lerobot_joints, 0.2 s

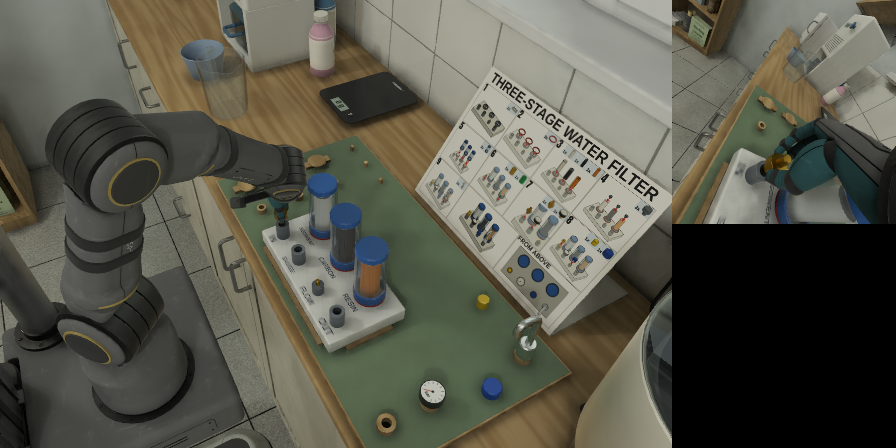R joints 46 11 66 131 42 28 -88, 369 193 106, 0 -1 -100, 34 94 -1, 18, tips 13 25 104, 19 56 105, 3 55 105. Torso joints 572. Base. Camera 133 -490 822, 32 61 -72, 89 -46 -1
{"j1.pos": 46.0, "j2.pos": 11.2, "j3.pos": 65.8, "j4.pos": 130.5, "j5.pos": 42.2, "j6.pos": 27.7, "j7.pos": -87.6, "grip.pos": 22, "thumb_x.pos": 12.7, "thumb_y.pos": 25.1, "thumb_z.pos": 104.1, "index_x.pos": 19.0, "index_y.pos": 56.0, "index_z.pos": 105.1, "middle_x.pos": 2.9, "middle_y.pos": 54.8, "middle_z.pos": 104.8, "t1.pos": 572.4, "forward.pos": 0.0, "left.pos": 0.0, "turn_left.pos": 0.0}

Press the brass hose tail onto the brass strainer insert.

{"j1.pos": 46.3, "j2.pos": 11.5, "j3.pos": 66.0, "j4.pos": 130.6, "j5.pos": 42.6, "j6.pos": 27.5, "j7.pos": -88.3, "grip.pos": 4, "thumb_x.pos": 16.1, "thumb_y.pos": 49.4, "thumb_z.pos": 94.8, "index_x.pos": 17.1, "index_y.pos": 38.8, "index_z.pos": 98.3, "middle_x.pos": 3.6, "middle_y.pos": 45.9, "middle_z.pos": 101.3, "t1.pos": 572.4, "forward.pos": 0.0, "left.pos": -0.2, "turn_left.pos": 0.0}
